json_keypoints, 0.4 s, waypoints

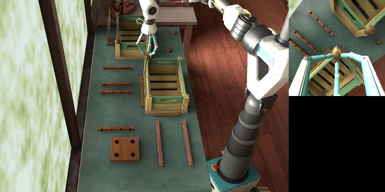R 351 -575 161, 1 0 -100, -100 7 -1, 30, tips 0 -21 200, 20 11 199, -18 10 200. Base. Camera 949 829 1328, -27 -65 -71, -93 36 2
{"arm": {"points": [350.0, -574.8, 280.8, 376.3, -576.9, 161.1, 326.4, -573.4, 160.5], "thumb": [0.0, -21.1, 199.7], "index": [19.7, 11.2, 199.5], "middle": [-17.6, 10.5, 199.7]}, "base": [0.0, 0.0, 0.000]}

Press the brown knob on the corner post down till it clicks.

{"arm": {"points": [349.4, -574.8, 278.9, 368.3, -576.3, 159.1, 333.0, -573.8, 158.7], "thumb": [0.0, -12.9, 199.7], "index": [13.2, 7.8, 199.5], "middle": [-10.2, 6.0, 199.6]}}
